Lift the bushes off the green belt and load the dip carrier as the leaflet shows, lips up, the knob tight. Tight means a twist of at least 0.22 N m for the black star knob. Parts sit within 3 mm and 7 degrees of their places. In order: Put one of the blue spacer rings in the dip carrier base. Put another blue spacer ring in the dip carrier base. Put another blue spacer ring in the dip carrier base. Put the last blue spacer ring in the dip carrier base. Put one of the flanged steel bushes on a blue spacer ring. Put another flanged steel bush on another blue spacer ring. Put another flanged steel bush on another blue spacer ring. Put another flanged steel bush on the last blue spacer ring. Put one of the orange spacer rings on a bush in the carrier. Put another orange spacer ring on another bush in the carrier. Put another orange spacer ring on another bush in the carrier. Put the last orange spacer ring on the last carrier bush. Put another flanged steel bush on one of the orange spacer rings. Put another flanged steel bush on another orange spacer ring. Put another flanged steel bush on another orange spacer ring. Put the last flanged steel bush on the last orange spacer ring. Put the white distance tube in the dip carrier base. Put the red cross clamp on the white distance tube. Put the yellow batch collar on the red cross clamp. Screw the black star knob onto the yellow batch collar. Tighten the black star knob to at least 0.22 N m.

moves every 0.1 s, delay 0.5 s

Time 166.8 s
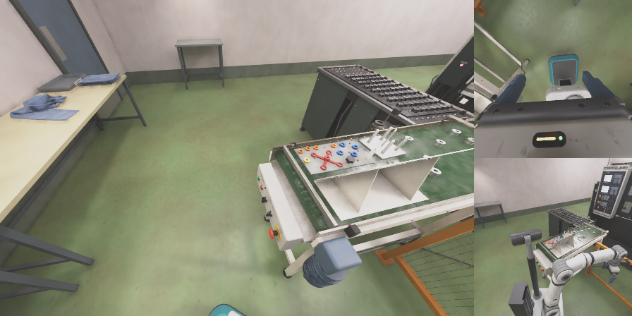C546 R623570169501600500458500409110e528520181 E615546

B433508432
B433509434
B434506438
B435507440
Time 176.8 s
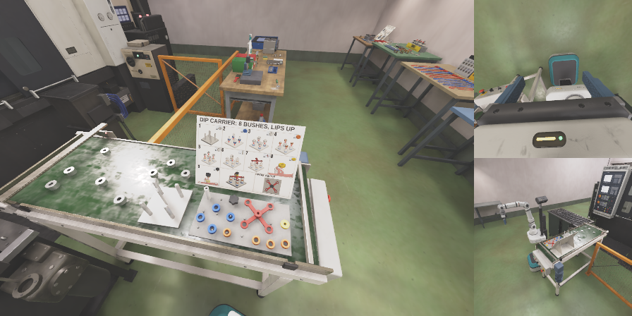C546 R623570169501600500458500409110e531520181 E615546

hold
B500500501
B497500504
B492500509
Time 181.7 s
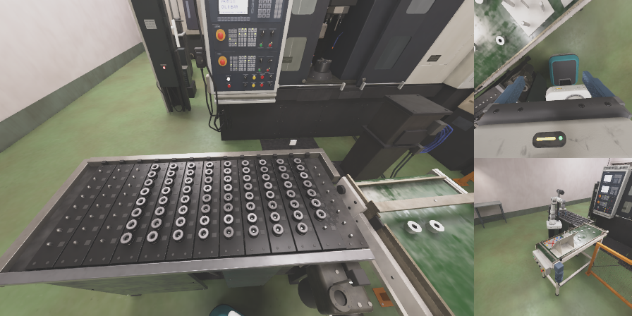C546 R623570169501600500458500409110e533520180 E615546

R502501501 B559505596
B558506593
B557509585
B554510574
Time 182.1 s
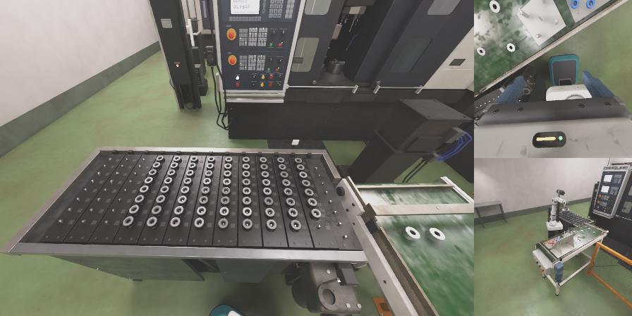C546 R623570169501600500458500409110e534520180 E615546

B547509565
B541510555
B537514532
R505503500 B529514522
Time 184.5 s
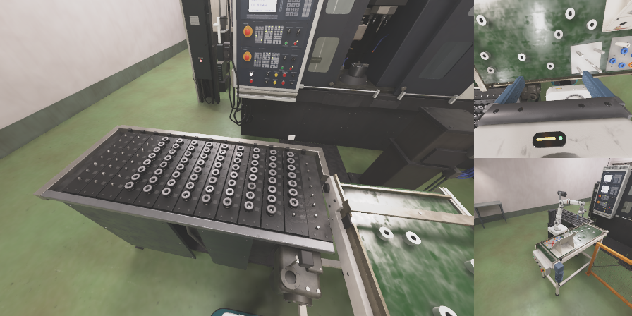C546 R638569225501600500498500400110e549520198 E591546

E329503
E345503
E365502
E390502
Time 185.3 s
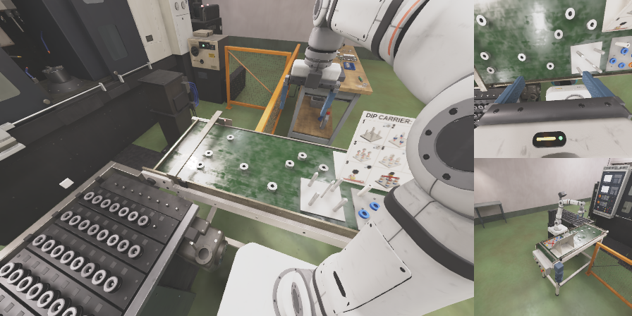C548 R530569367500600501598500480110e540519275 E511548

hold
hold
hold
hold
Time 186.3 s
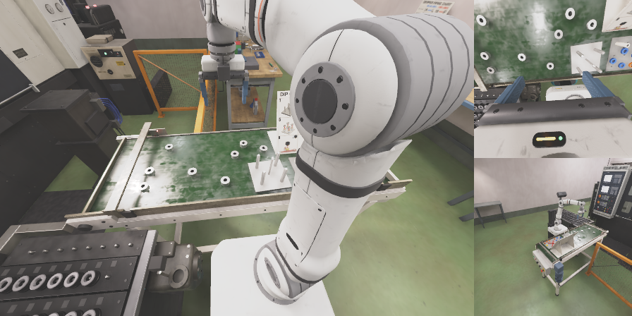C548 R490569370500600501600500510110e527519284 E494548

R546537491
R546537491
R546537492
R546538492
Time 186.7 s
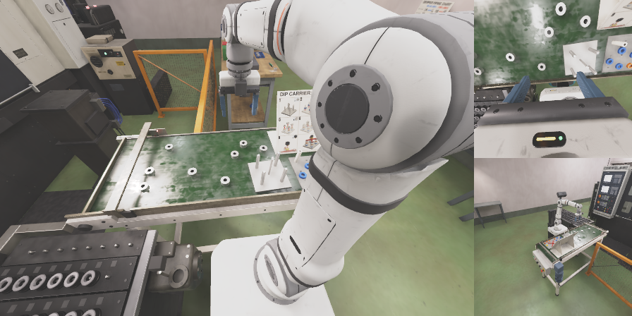C548 R505582367499600500600501510080e531518277 E494548

R546538492
R546538492
R546537492
R546538492
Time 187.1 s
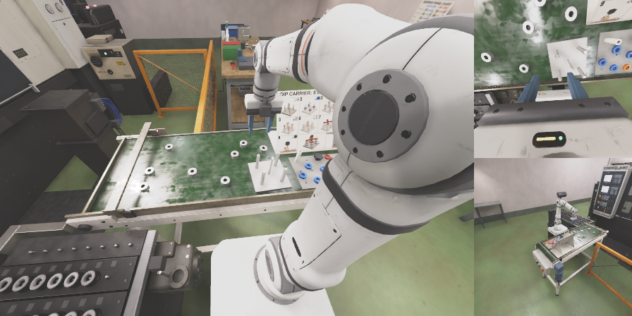C548 R524597364499600500600501510046e532518274 E494548

R546538492
R546538492
R545538493
R543537493
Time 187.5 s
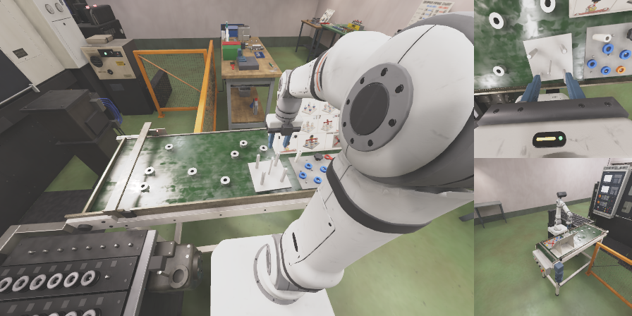C548 R542613361499600500600501509046e534518276 E494548

R533534495
R522528497
R510516499
R504506500
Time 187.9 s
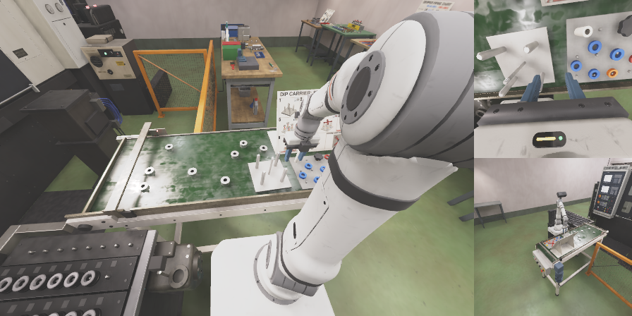C548 R561628357499600500600501509046e538519284 E494548

hold
hold
hold
hold
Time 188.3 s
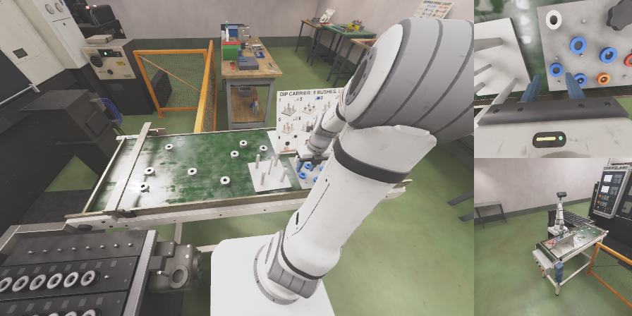C548 R573641355499600500600501509046e544521292 E494548

R500508501499500500500
R500517501
R500520502
R500515500
R500508499
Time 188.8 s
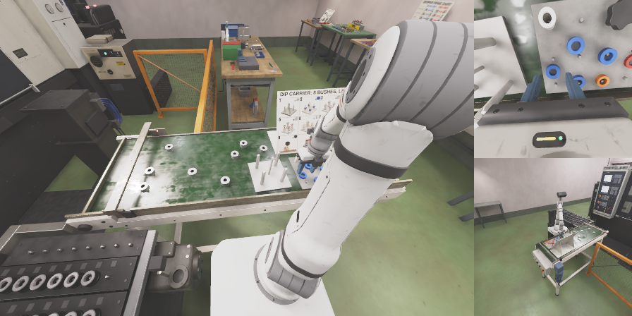C548 R573642356500600500600500509046e544521292 E494548

hold
hold
R500500500500499500460
R500500500500499500460
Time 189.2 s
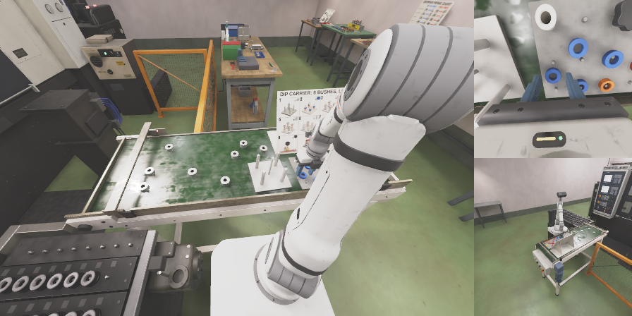C548 R573648356500600499600500509046e546523297 E494548

R500500501500500500460
R500500500500500500460
R500500500
hold
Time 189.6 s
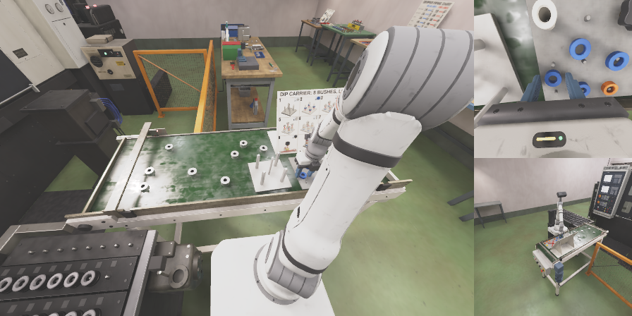C548 R573649356500600500600500510046e546523298 E494548

R500498500
R500487500
R500474500
R500466500
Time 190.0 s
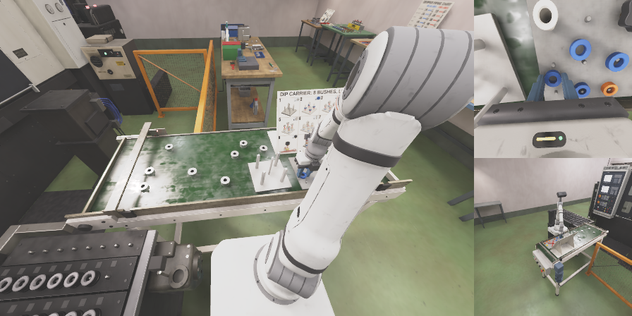C548 R573649356500600500599500510031e546523298 E494548

R500468500
R500479500
hold
hold
hold
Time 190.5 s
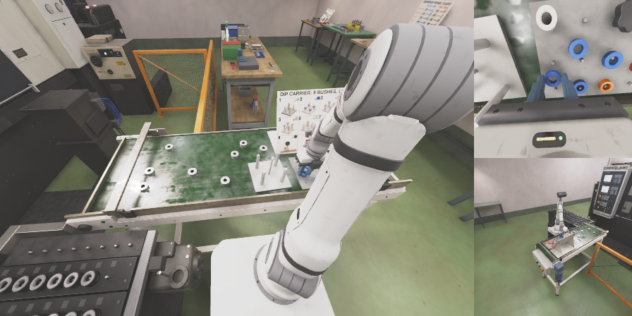C548 R573642356500600500599500510030e544521292 E494548

R488492503
R474482506
R462473509
R456470509500499500500
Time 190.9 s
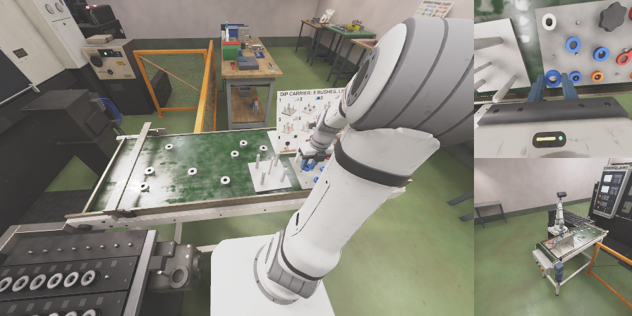C548 R573635356500600500599500510030e542520289 E494548

R454468510500498500500
R452469510
R450474511500498501500
R448482512
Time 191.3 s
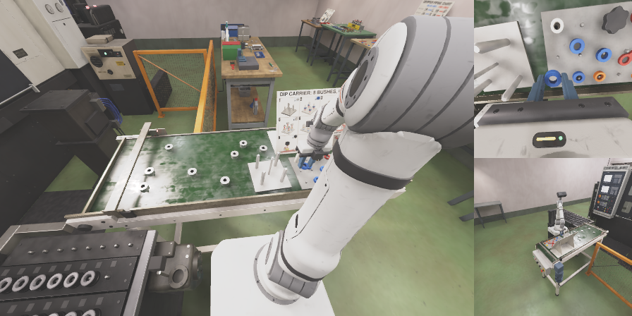C548 R567631357500600500599500510030e539519285 E494548

R446495512500498501500
R448508511
R460518509
R475521506
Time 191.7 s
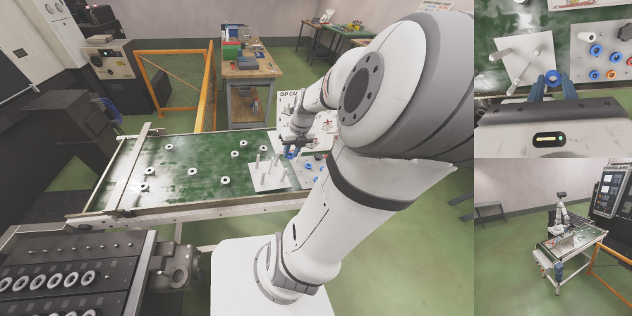C548 R548618362501600500599499512030e534518279 E494548

R489515502
R496506500
hold
hold
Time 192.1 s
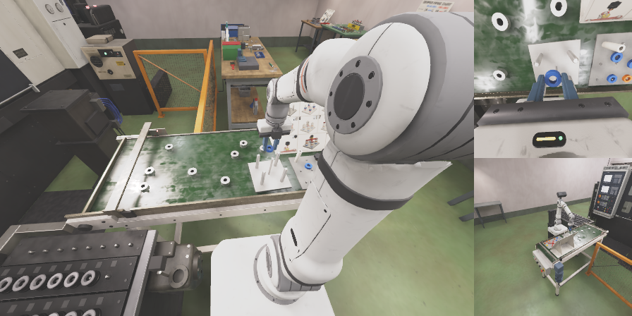C548 R527617366501600500599499514030e532519283 E494548

R500500500500499500500
hold
hold
R500504501
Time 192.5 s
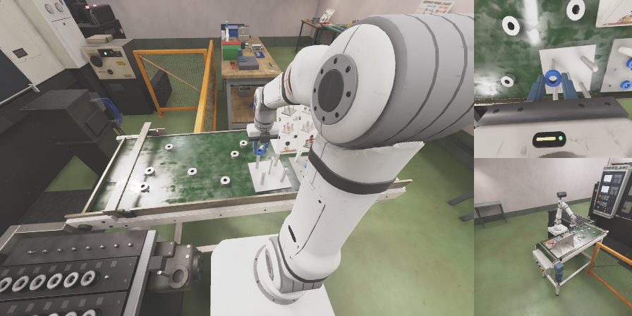C548 R522622367500600500599500514030e531519286 E494548

R499509501
R499514501
R500516500
R500522500
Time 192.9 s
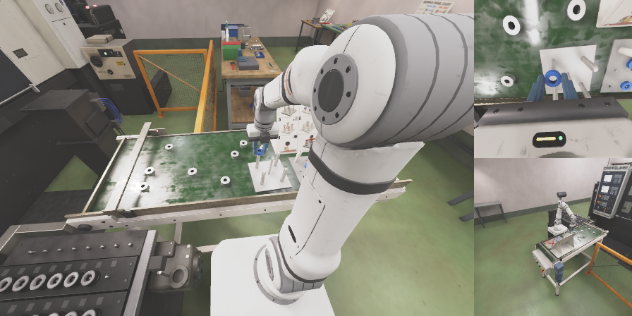C548 R522622367500600500599500515030e531519286 E494548

R500529500
R500536500
R500537500
R500532499
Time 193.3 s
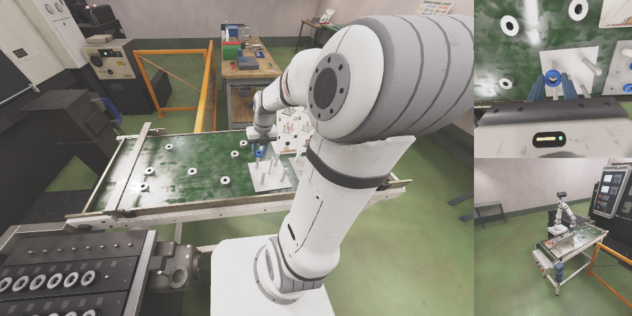C548 R522627367500600500599500515030e531520289 E494548

R500525499501501500515
R500514499
R500505500500500500500
hold
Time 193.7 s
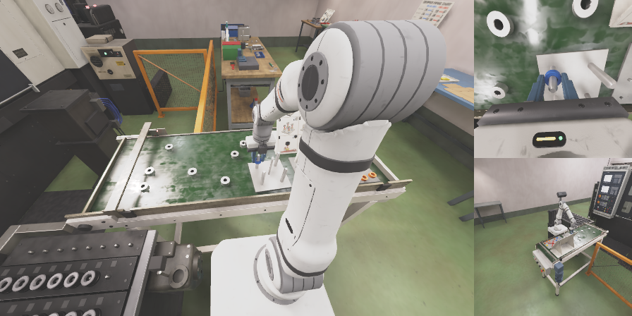C548 R522641367500600499599500515030e530522297 E494548

hold
hold
hold
hold
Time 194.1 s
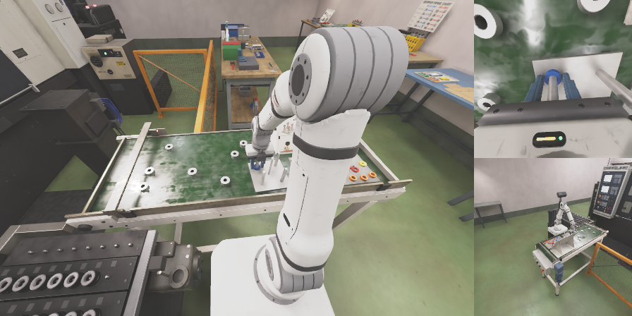C548 R522648367500600500599500515045e529523302 E494548

R500485500
R500468500
R501453500
R503449500
R513451501500501500500
R525459501
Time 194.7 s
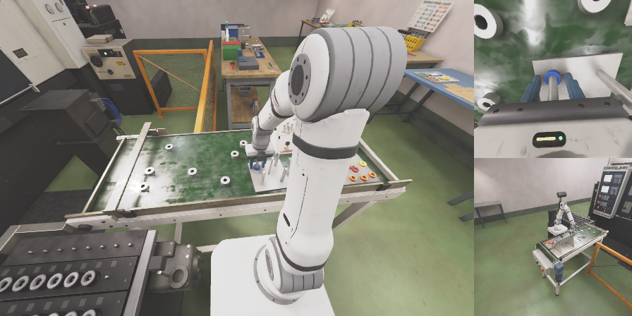C548 R522646367500600500599500515045e529523300 E494548

R540475501500502500500
R551491502500503500500
R556499503500503500500
R557502503499503499500
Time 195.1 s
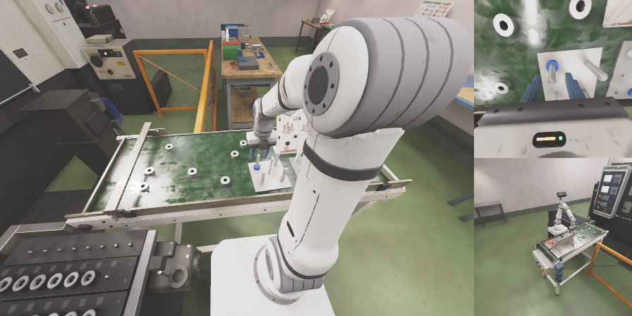C548 R524626367500600500599500514045e531520288 E494548

R556507502499503499500
R554515502500503499500
R551523502500503500500
R548530501500502499500
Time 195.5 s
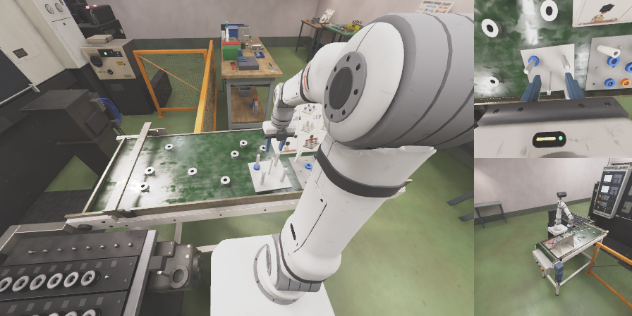C548 R543620368499600501599501511045e534519285 E494548

R546534502500502499500
R543534502500502499500
R533530501
R522526501500501499500
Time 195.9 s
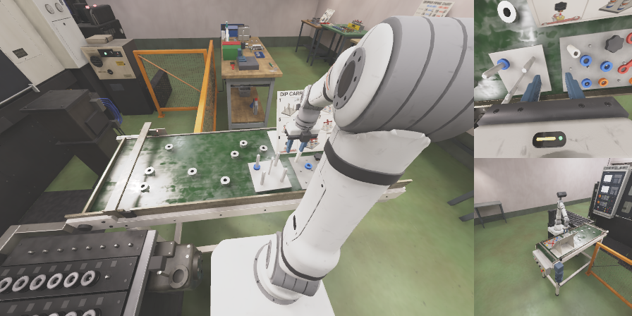C548 R564625369499600500600501507045e540521292 E494548

R510516500
hold
hold
hold
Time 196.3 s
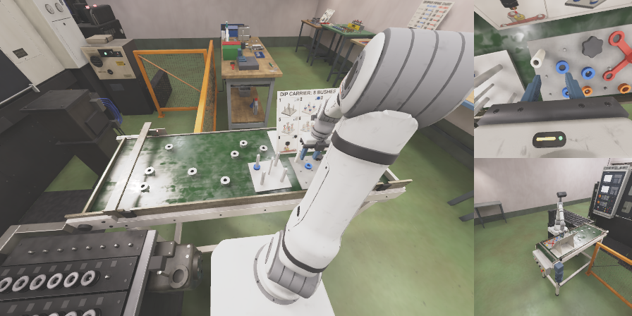C548 R581638369499600500600501504045e548525302 E494548

hold
R500508500
R499516499
R499519499
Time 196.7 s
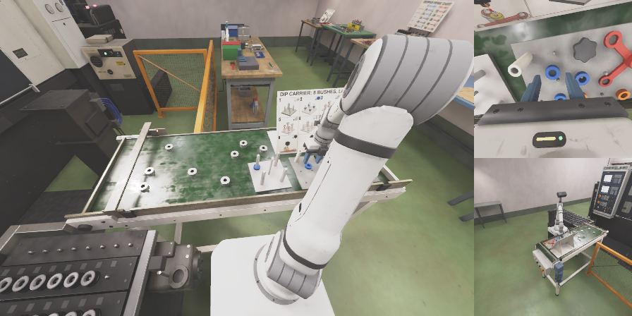C548 R584642369500600500600500504045e551526304 E494548

R500516500
R500509500
hold
hold
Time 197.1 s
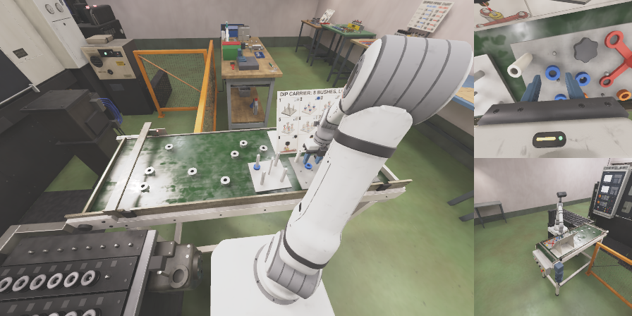C548 R584643369500600500600500504045e551526305 E494548

R500500500500500500460
R500500500500500500460
R500500500500500500460
hold
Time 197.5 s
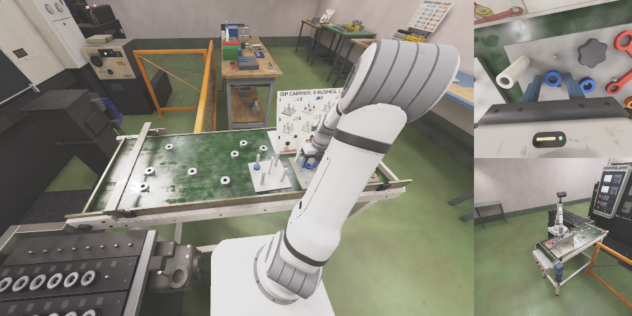C548 R584649369500600500600500504045e552528308 E494548

R500500500500500500464
hold
R500498500
R500487500
R500474500
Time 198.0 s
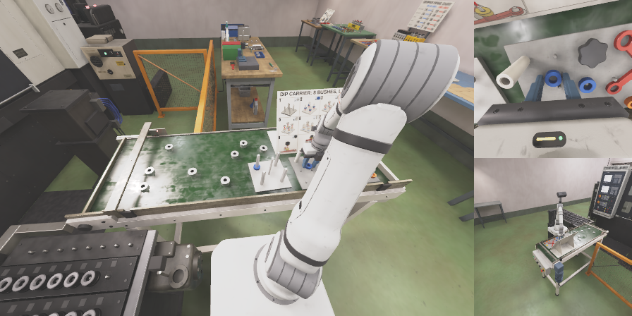C548 R584649369500600500600500504031e552528308 E494548

R500466500
R500468499
R501479500
hold
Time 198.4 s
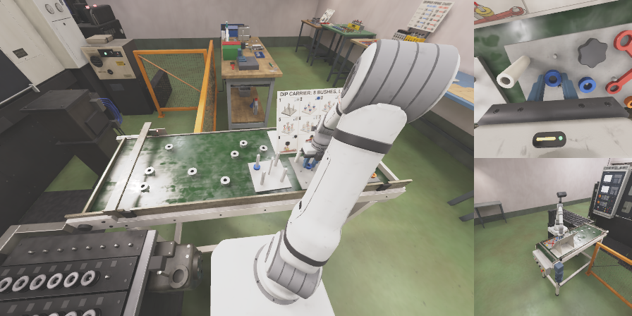C548 R584647369500600500600500504030e552527307 E494548

hold
hold
hold
R487493495500502500500
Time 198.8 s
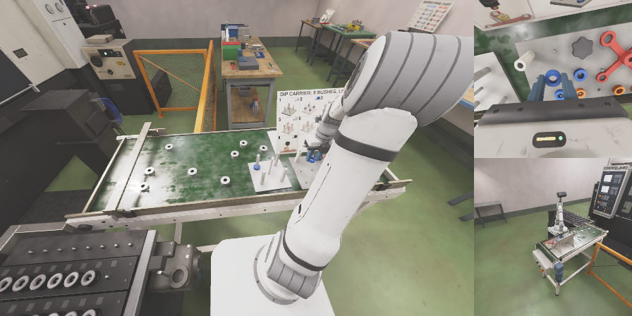C548 R584635369500600500600500504030e549524301 E494548

R474487489500505500500
R461480483501506500500
R456477481500507500500
R454476481500507501500
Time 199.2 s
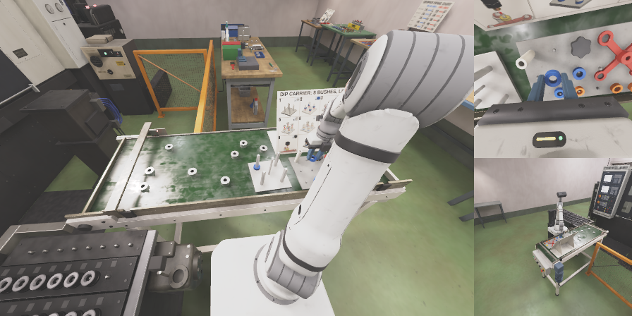C548 R584635369500600500600500504030e549524301 E494548

R453476481500508501500
R452476480500508501500
R452476479499508500500
R451479480499508500500
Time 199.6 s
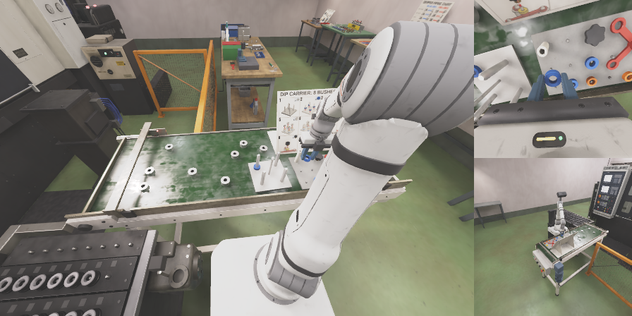C548 R570628364501600500600499496030e541520290 E494548

R451485480500508501500
R451498480500508501500
R454511480500507501500
R465519485500506501500
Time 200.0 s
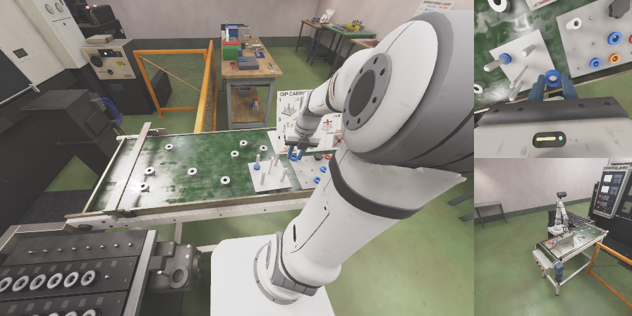C548 R551619356501600500599499485030e534518275 E494548

R478521491500504501500
R490514496
R496506499
hold
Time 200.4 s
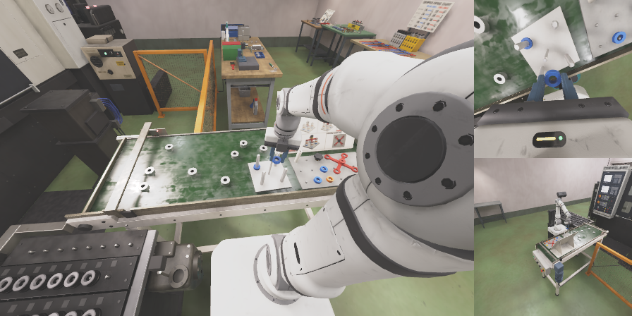C548 R532617348501600500597499475030e533518264 E494548

hold
hold
R499503500
R499507499
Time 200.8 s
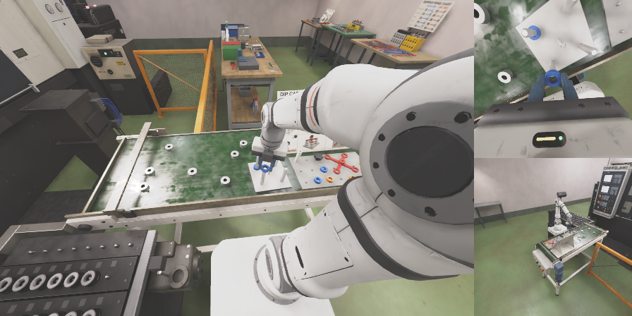C548 R526623345500600500596500471030e533518265 E494548

R499511499
R500514499
R500522500
R500530500
R500536500
